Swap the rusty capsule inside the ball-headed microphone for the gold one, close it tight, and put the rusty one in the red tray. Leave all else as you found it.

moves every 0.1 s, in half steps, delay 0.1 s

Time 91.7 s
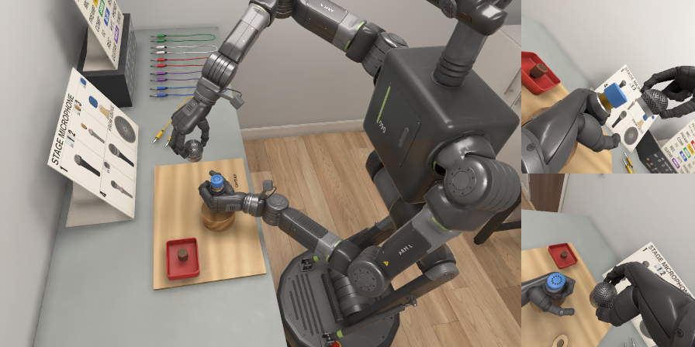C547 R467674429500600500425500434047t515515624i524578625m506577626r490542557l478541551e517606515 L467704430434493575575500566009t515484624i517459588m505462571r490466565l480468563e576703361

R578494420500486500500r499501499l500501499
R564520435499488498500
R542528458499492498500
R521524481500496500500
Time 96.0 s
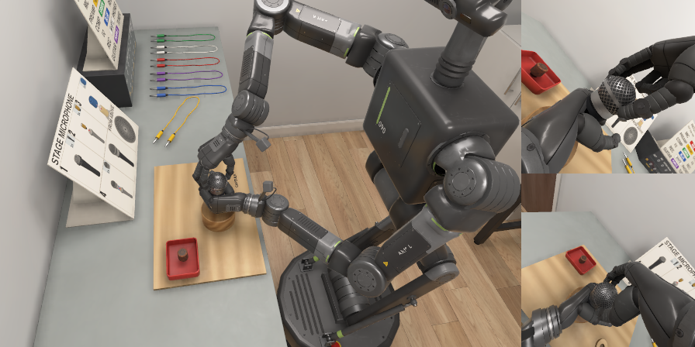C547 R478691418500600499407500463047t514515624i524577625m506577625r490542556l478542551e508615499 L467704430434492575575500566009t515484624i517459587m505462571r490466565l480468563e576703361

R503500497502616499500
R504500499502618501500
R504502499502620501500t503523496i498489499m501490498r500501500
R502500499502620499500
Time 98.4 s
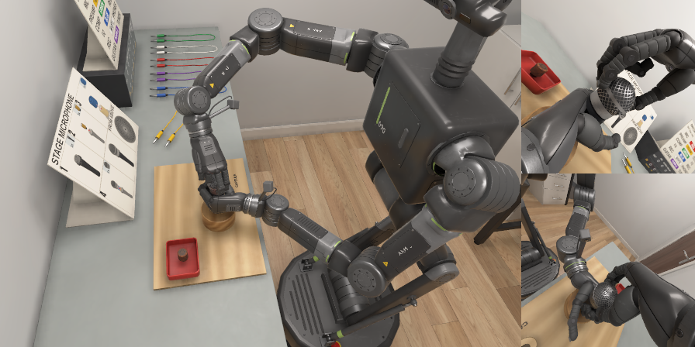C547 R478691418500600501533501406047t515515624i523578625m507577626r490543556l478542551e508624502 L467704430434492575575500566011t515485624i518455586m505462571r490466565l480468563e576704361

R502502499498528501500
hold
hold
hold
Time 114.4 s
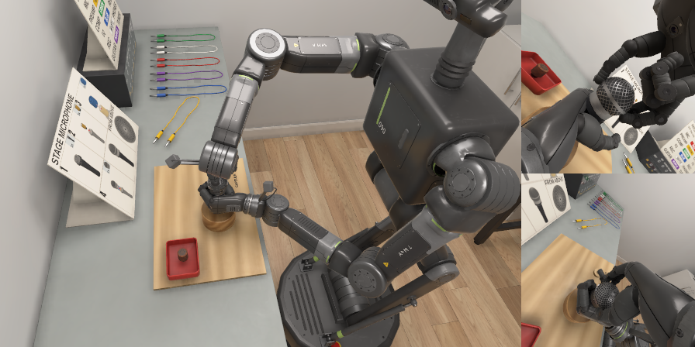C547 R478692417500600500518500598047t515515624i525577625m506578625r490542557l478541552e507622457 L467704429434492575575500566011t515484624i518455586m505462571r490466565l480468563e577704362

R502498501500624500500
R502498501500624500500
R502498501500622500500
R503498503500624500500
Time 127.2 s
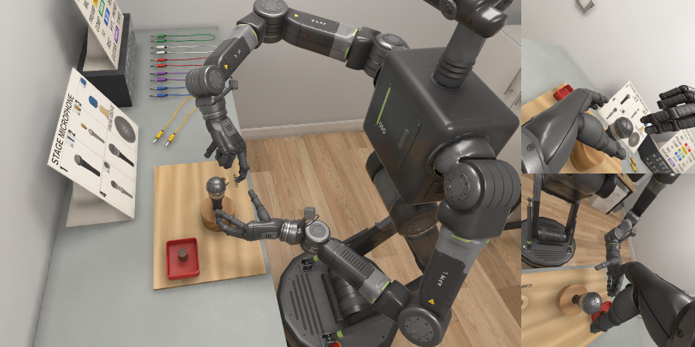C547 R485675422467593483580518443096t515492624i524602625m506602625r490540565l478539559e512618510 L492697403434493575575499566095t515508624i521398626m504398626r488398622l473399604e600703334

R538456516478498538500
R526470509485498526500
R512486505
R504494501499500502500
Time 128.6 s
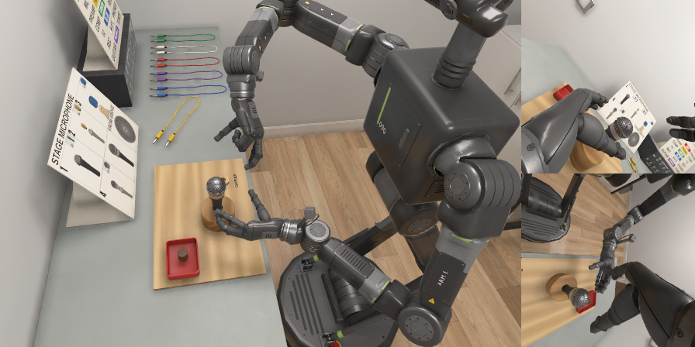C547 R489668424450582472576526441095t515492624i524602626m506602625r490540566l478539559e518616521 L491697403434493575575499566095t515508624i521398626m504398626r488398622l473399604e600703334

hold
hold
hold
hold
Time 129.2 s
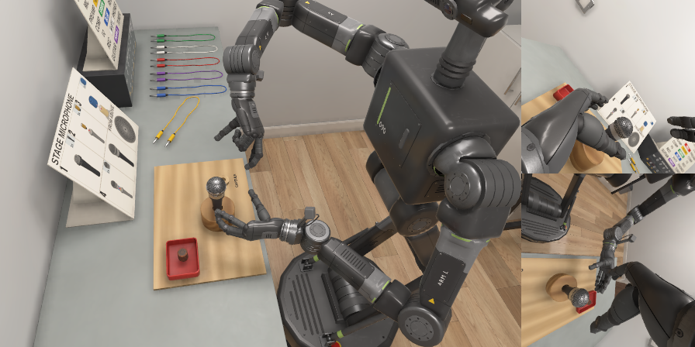C547 R489668424450582472576526441095t515492624i524602626m506602625r490540566l478539559e518616521 L491697403434493575575499566095t515508624i521398626m504398626r488398622l473399604e600703334

done
